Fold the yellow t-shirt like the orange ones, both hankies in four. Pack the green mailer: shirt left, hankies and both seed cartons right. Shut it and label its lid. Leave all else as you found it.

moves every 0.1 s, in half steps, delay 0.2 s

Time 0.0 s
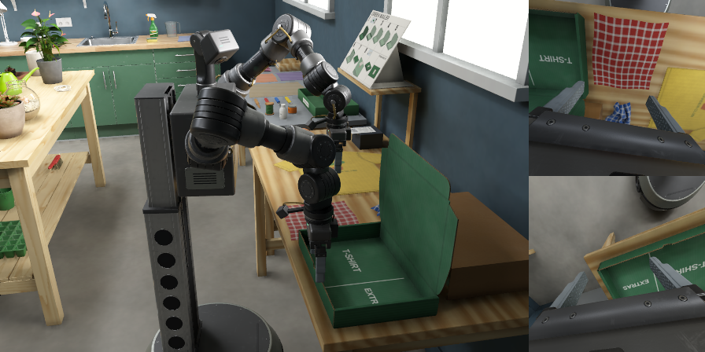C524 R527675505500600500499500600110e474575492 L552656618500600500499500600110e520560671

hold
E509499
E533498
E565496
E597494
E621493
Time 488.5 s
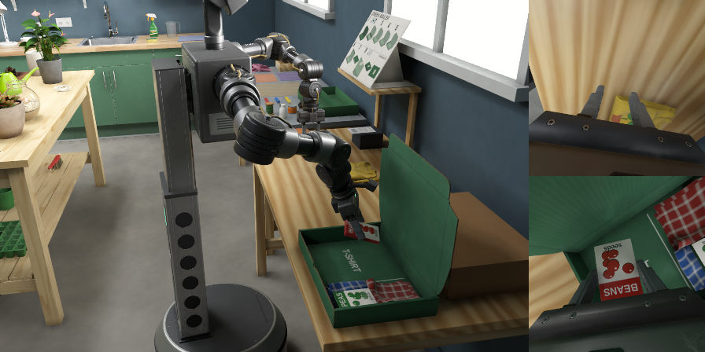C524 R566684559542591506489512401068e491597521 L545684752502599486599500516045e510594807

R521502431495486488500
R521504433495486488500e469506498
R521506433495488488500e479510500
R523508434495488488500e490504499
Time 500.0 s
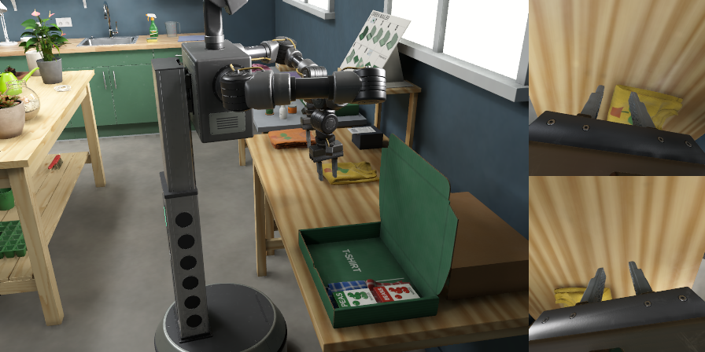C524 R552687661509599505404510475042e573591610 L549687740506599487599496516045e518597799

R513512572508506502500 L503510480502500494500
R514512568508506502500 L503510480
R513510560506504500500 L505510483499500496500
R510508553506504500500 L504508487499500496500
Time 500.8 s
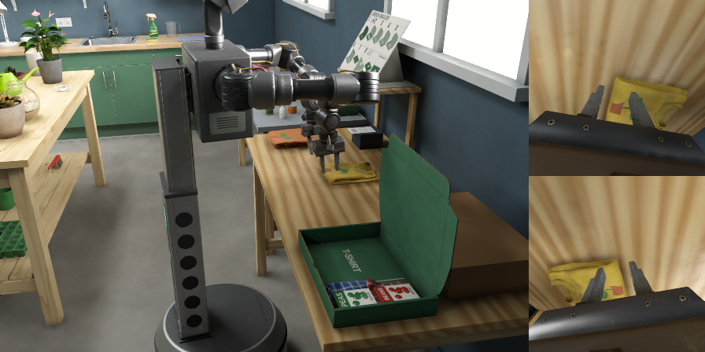C524 R557691687509599514402511483042e572597627 L551691733512598488598490516045e521601794

hold
R499500502 L500500500
hold
hold
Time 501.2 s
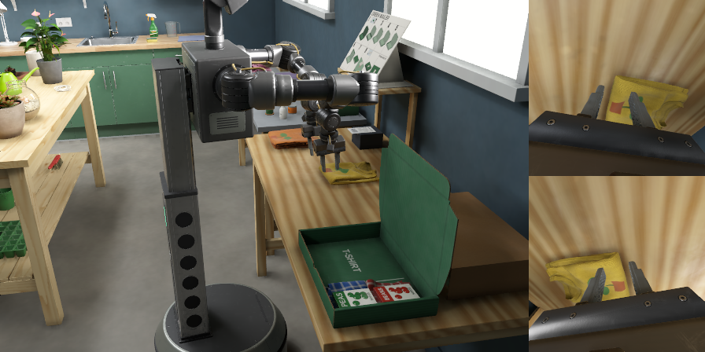C524 R558692691509598516402511484042e572598629 L551692732513598488598489516045e522601793

R500502500 L501502498
R501506502 L501506498
R501508502 L502510499
R501512504 L503512497
R503514505 L504514495
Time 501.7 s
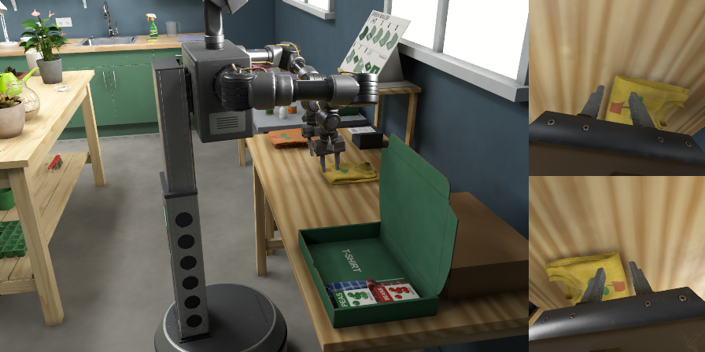C524 R558693691509598516402512484042e572599629 L551693732513598488598489516045e522602793

R504518507e497508512 L505516495
R506520508 L506522493
R506524510 L506524493
R506526510 L508526494
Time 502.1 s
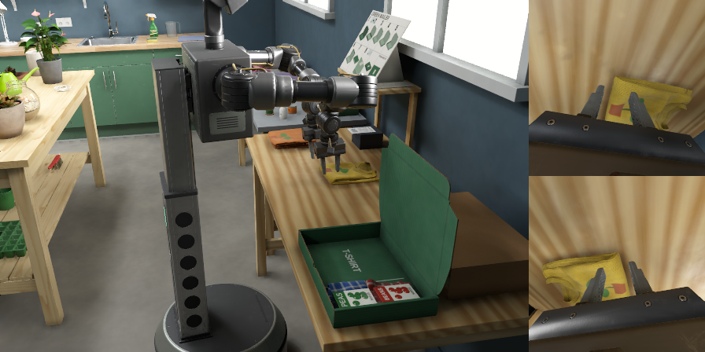C524 R559695692509598516402511484042e571600630 L552695731513598488598489516045e522604792

R506526510 L508524494
R504524507 L506526493
R502524507500500500500 L506524493
R501524504 L503524497
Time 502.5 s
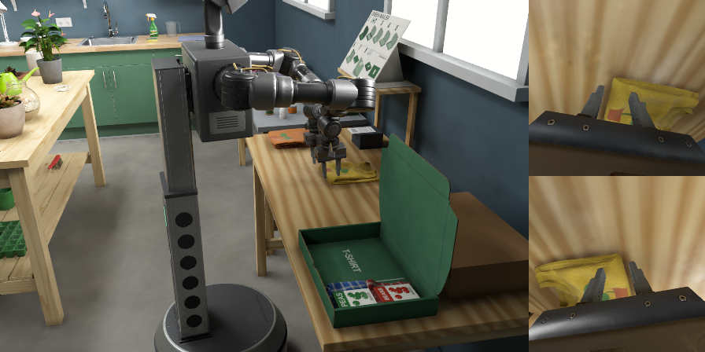C524 R560701694509598516402511484042e570605632 L554701730513598488598489516045e523609789

R501522502 L501520498
R502518501 L500516500
R500514500 L501514498
R500510500 L501512498
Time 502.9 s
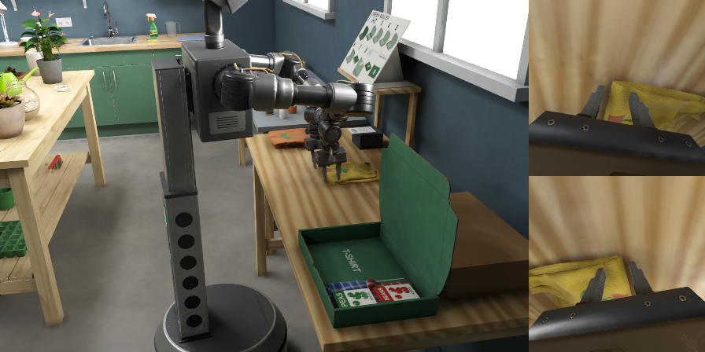C524 R560706695509598515402511484042e570608633 L555706729513598488598489516045e523612788

R500508500 L500508500
L500506500
hold
hold
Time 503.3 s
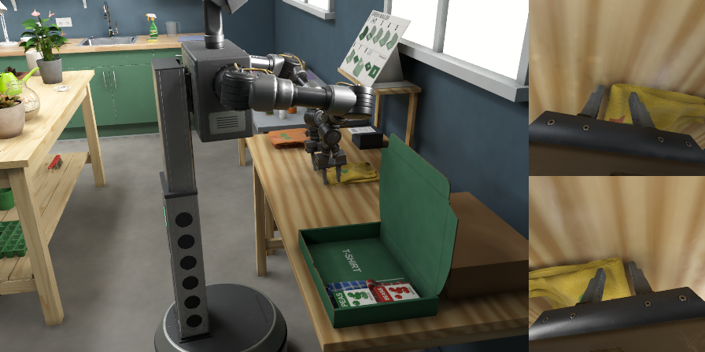C524 R561708695509598516402512484042e569610633 L555708729513598488598489516045e523613788

hold
R502502501500500500497 L502504501500500500495
R504502499500500500493 L504504501501500498491
R506502500501500498500 L504504501
R504504499501500498496 L504504501500502500496
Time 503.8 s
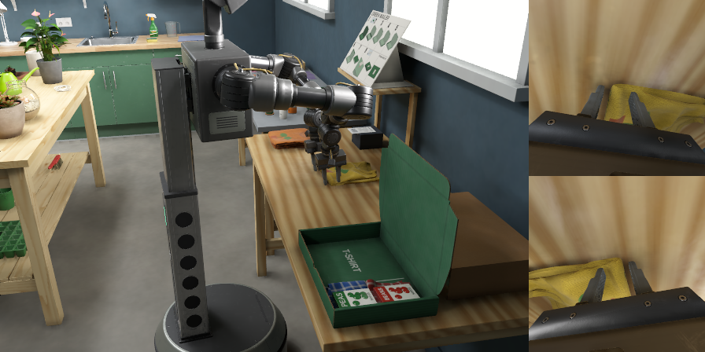C524 R561708695510598516402512484041e569610633 L555708729514598488598488516036e523613788

R504504501501500498500 L504504501501502498494e502498499
R504502501499500498494 L504504501501500498493e502498499
R506502500499500498500 L504504501501500498500e502496501
R504504499501500496496 L504504501501500498497
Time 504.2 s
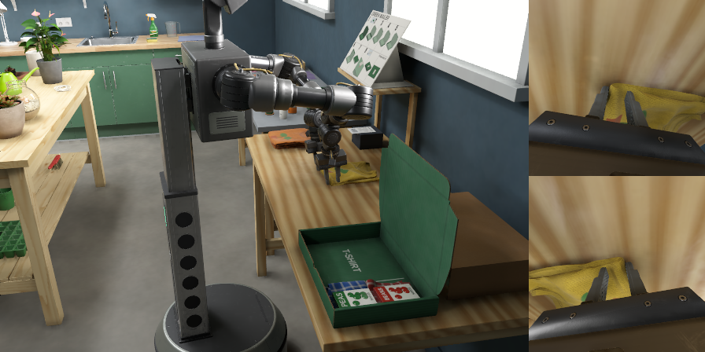C524 R562708695511598516402514484032e569610633 L556708729516598488598486515030e523613788

R506504500501500496500 L504504501501500496500
R504504499501500496496 L504504501501500496495
R506502502502500494500e501492504 L505504504502500494500
R506504502500500494495e500494506 L505504504502500494496
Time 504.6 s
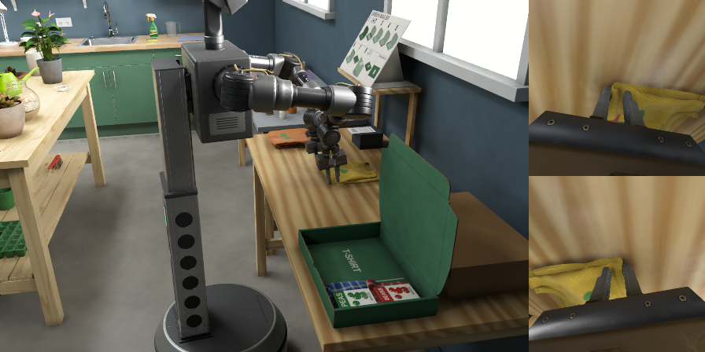C524 R563708696514598517403517484020e569610633 L557707729519598489597483515019e523612788

R506504500500500494500 L506504502500500494500
R506504500500500492494 L504504501500500492495
R506504500501500490500 L506504502503500490500
R506504500501500488496 L506504502503500488496
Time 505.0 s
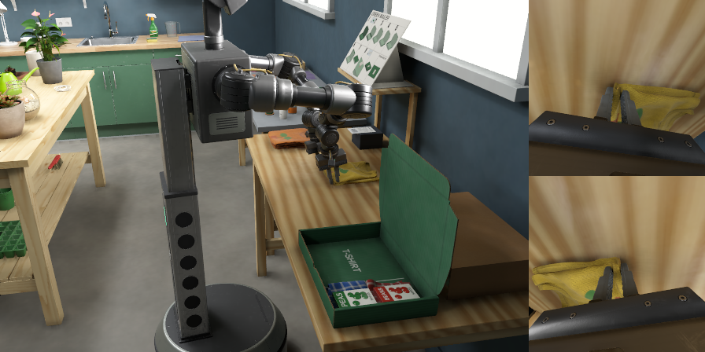C524 R563707696519597517404522484012e569609634 L558707729524597489596478515012e523613789

R506504500502500486500 L506504502502500486500
R506504502502500484496 L503506503502500486497
R506504502501500488500 L503506503503500488500
R504504501502502494500 L503506503502500492500
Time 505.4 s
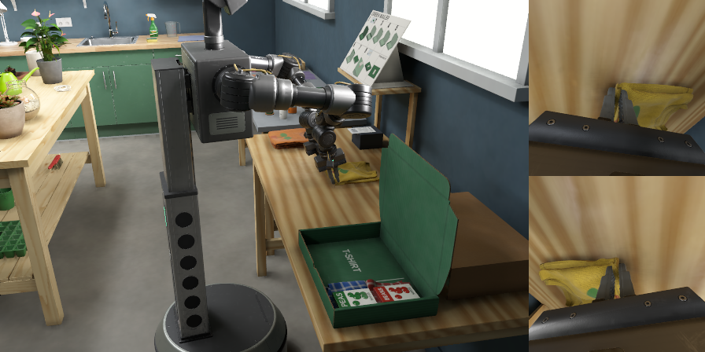C524 R564707696526595518406529484010e569609635 L559707729531595491594470515009e522614789

R504504499501502496500
R502504499501500498500
hold
hold
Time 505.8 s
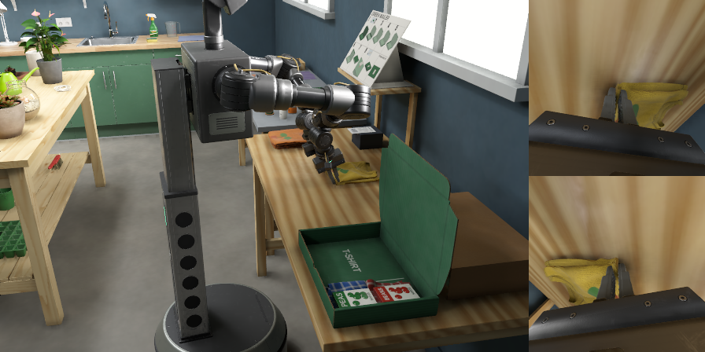C524 R565707696532593519408535485008e569610637 L559707729537592491592464515007e521615790

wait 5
R504498499 L501502502
R504494499 L501496502
R504488501 L503490503
R502482501 L503482503
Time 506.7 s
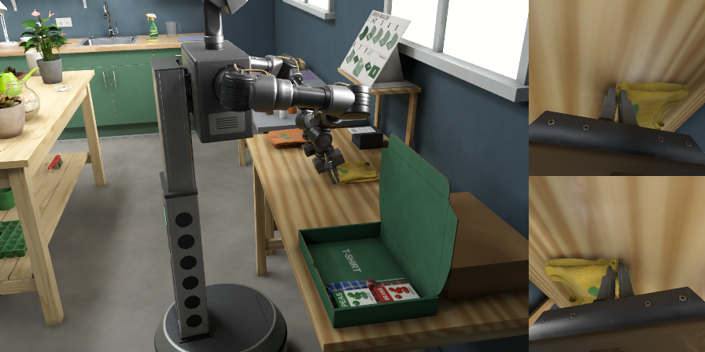C524 R565707696532593519408535485008e569610636 L559707729537592491592464514007e521614790

R502474501 L504474501
R502470501 L502470501
R502464499 L502464501
R504460499e504464501 L506460502
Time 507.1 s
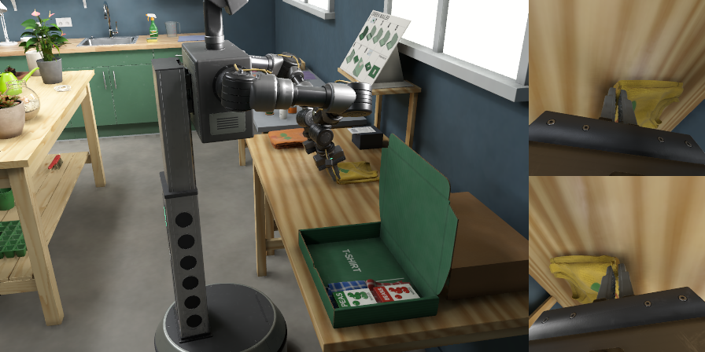C524 R565703696532593519408535485007e569606636 L560703730537593491592465515007e522611791

R504458501e503460503 L508458500501500498500
R506456502 L508458502
R508458502501500498500 L506458502
R510458501 L508456502
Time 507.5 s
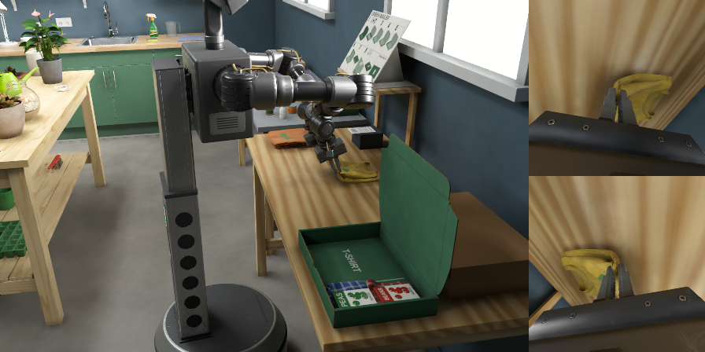C524 R566695696532593519408535485007e570599636 L561695730537592492592464514007e522605791

R510458501499500498500 L510458501501500498500
R510458501499500498500 L512458501e503464497
R510458503 L510460501501500498500e503464497
R510458503501502498500 L510458501e502466499
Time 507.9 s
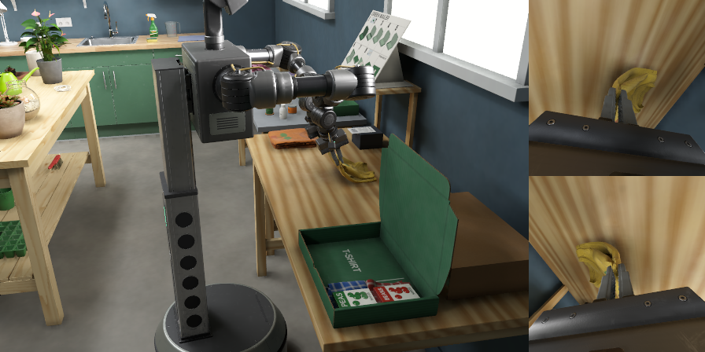C524 R568686696533592519408536485007e570592636 L563686730538592492592463514007e523598792

R510460501 L510458501501500498500e502470501
R510458501501500498500 L510458503e502470501
R508458500 L510458503501500498500e498466501
R508456502501500496500 L506458502501500498500
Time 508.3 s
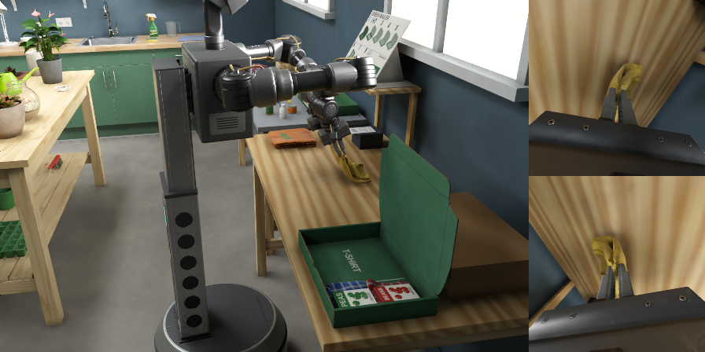C524 R570677697535592519408537485007e570585635 L565677730539592492591462514007e523591792

R506458502 L506456500
R504458501 L504458501501500498500
R504458499 L506456502
R504456499501500498500e492458498 L504458501501500498500
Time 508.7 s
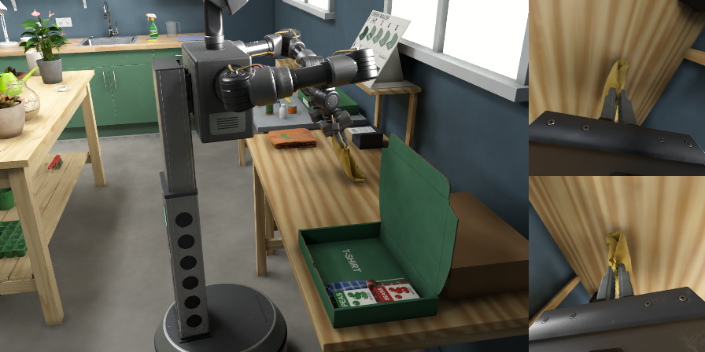C524 R572668697536591520409539485007e570579634 L566668731540591492591461514007e523585792

R504456499e490450499 L502456499
R502456501501500498500e485442502 L500456500501500498500
R500458500501500498500e485448500 L500456500
R498458499 L500458500501500498500
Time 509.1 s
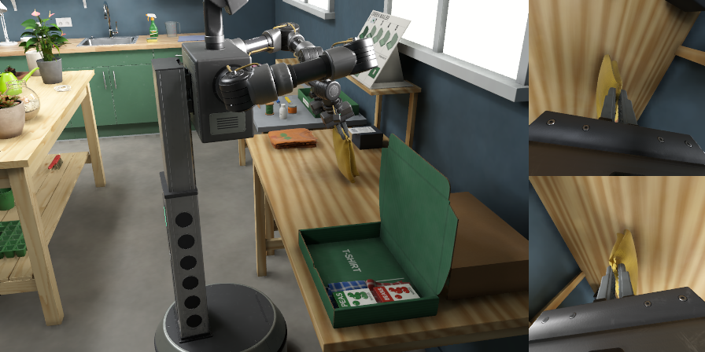C524 R573659697537591520409540485007e568569633 L567659731541591492591460514007e522578792

R500456500501500498500 L502458501
R500458500 L500458500501500498500
R500460500 L500460500
R500466500499500498500 L500466500
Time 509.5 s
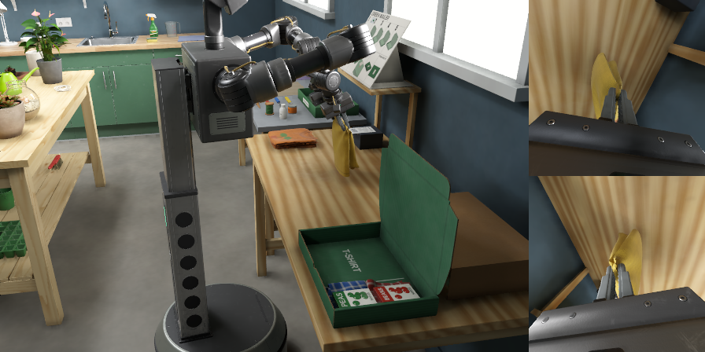C524 R573651697538590520410541485007e566561632 L567651731542590492590459514007e520572792

R500472500 L500472500e493470496
R500476500 L500476500501500498500e491464495
R500482500 L500482500e493470494
R500488500 L500488500e495480495
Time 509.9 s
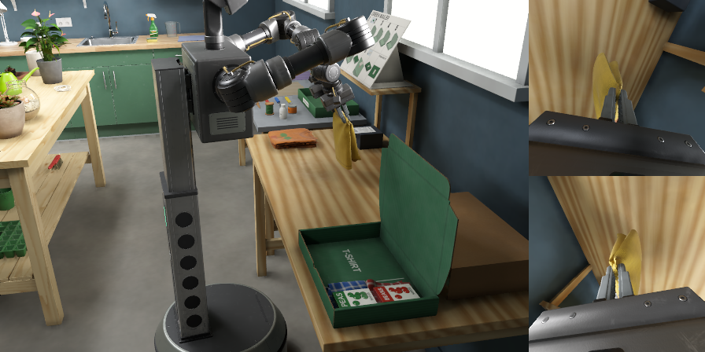C524 R573645697539590520410542485007e564558632 L567644731543590492590458514007e519568792

R500494500 Le497486497
hold
hold
hold
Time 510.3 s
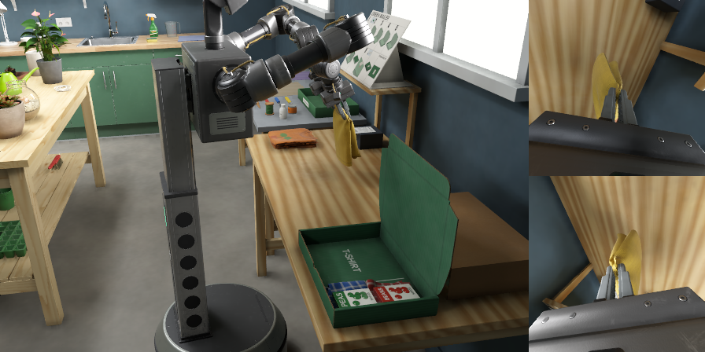C524 R573642697539590520410542485007e564556631 L567642731544590493590458514007e518563791

hold
hold
hold
L500498500
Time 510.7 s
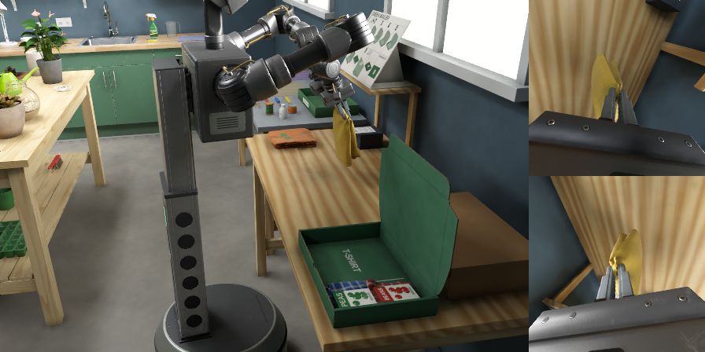C524 R573642697539590520410542485007e564556631 L567642731543590493590458514007e518563791

hold
hold
hold
hold
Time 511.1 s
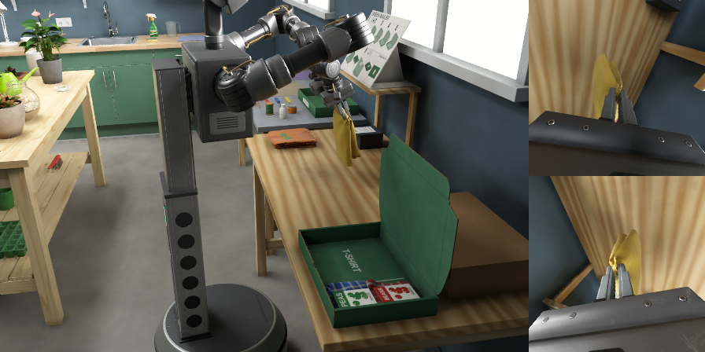C524 R573642697539590520410542485007e564556631 L567642731543590493590458514007e518563791

hold
hold
hold
hold
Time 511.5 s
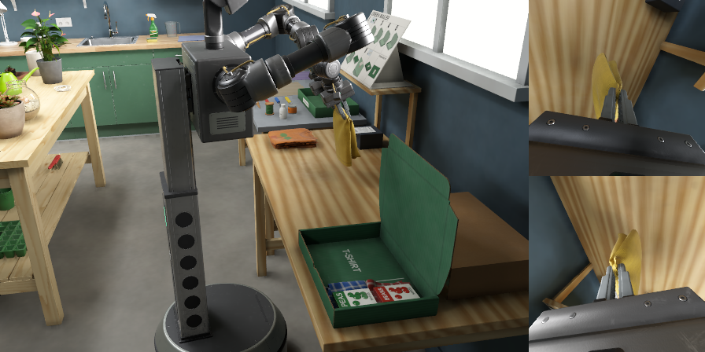C524 R573642697539590520410542485007e564556631 L567642731544590493590458514007e518563791

hold
B500500502
B499500507
B497500515
B495500523
L495498503 B493500530
R497498503501500498500 B492500538
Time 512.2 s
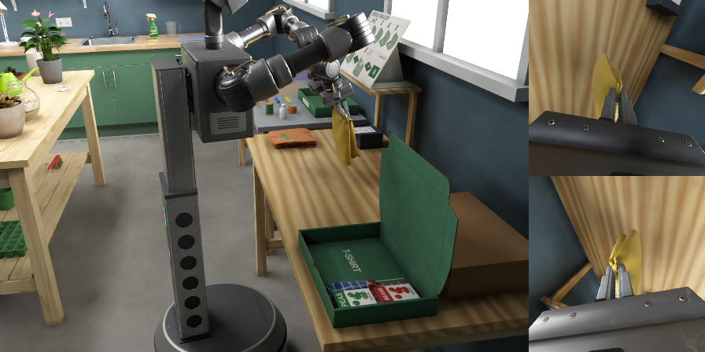C524 R572642700538590521411542483007e564556633 L566642733544590494589458516007e515563792

B491500544
L499500502 B489500550
B488499556
L497500501500498500500 B487499562
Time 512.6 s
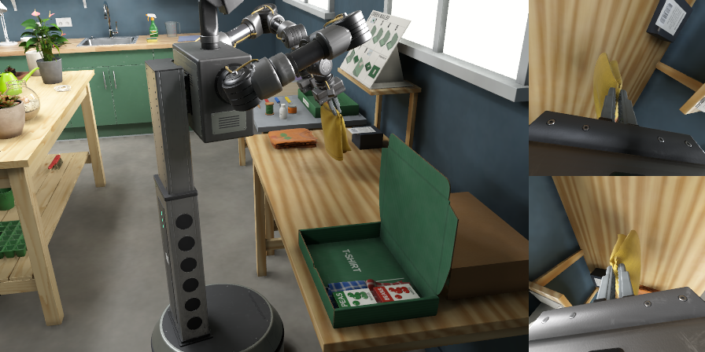C524 R563642715536590526414542472007e564556651 L552642748544590499586458527007e491563800

R497498501 B485499567
B485499570
B484499575
L498498499 B483499578
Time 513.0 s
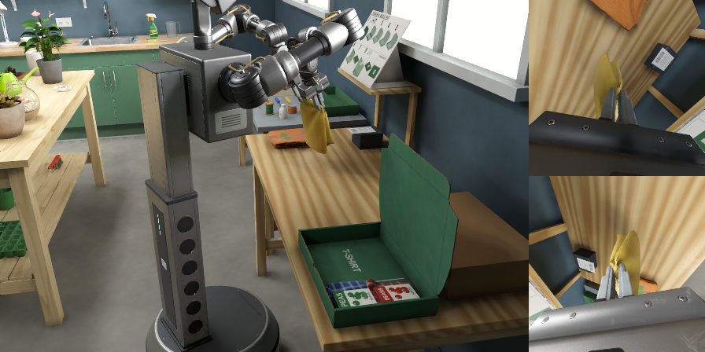C524 R547642736530590532421542456007e560556673 L530642765543590508579458544007e459563805

B483499580
B483499582
B482498583
B482498582
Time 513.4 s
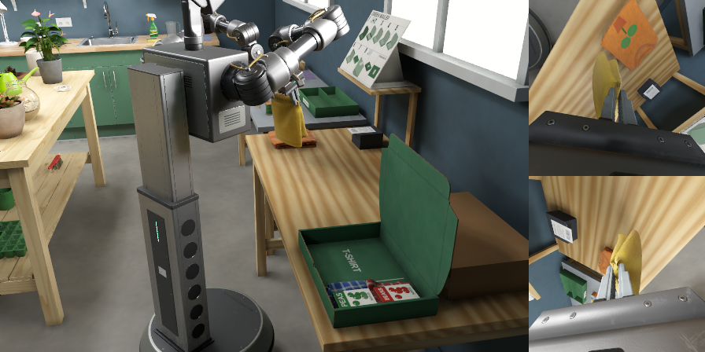C524 R522642756521590539434542438007e549556699 L498642780540590518566458562007e419563802

B483499580
B483499578
B483498578
B484499575
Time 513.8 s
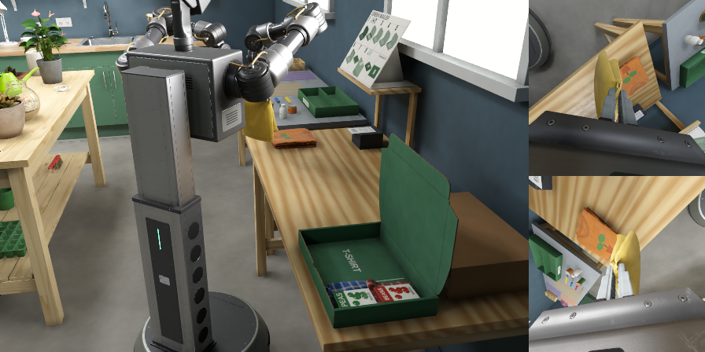C524 R491642770511590543451542424007e532556721 L462642788534590528549458576007e381563788

B485499570
B486499567
B487499563
B488499557
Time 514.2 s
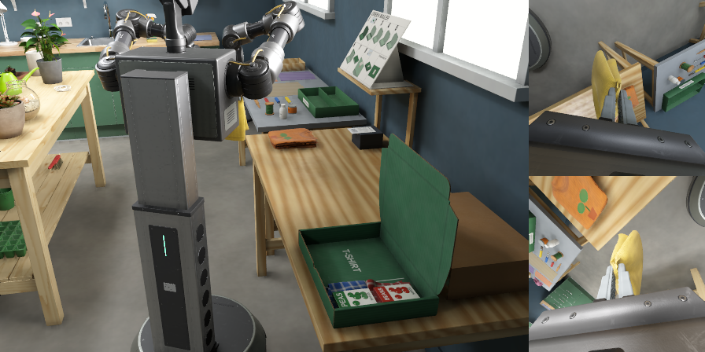C524 R465642775502590544467542415007e518556734 L433642787528590534533458585007e357563774

B489499551
L502500500 B491499544
B492499538
R504500500 B493499530
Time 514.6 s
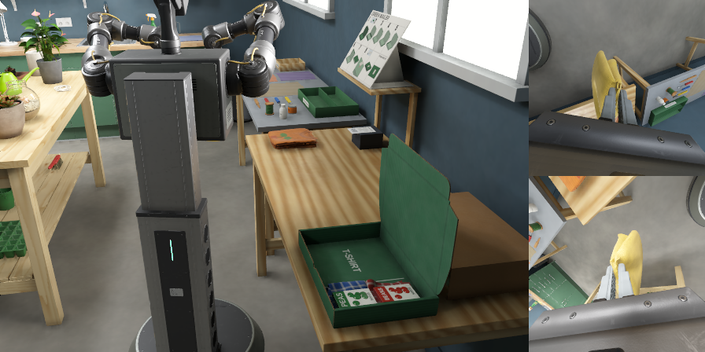C524 R439642775494590544485542411007e497556746 L406642780521590539515458589007e332563751

B495499522
L504498500 B497499515
R504500500 B499499508
B497499503
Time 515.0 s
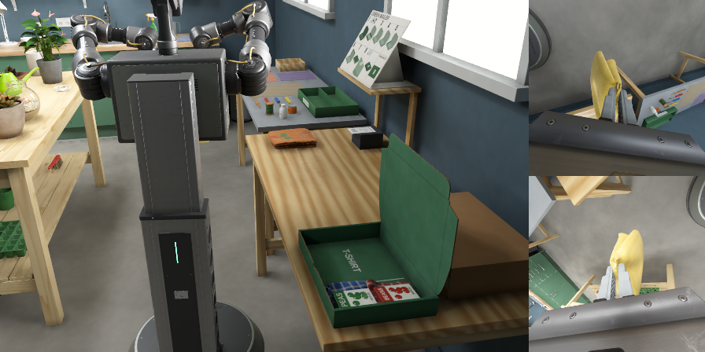C524 R428642773490590543492542410007e490556749 L394642776518590541508458590007e324563742

L502500502 B491499500
B483499499
B474499497
B465500496
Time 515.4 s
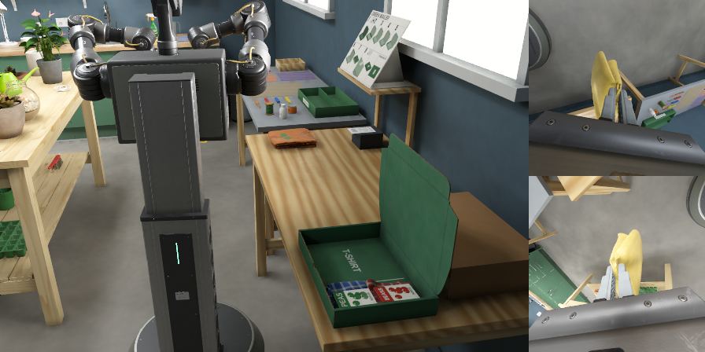C524 R427642772489590542493542409007e489556745 L393642774517590540507458591007e323563737

L500496492 B458500494
B452500496
B446500496
B440500496
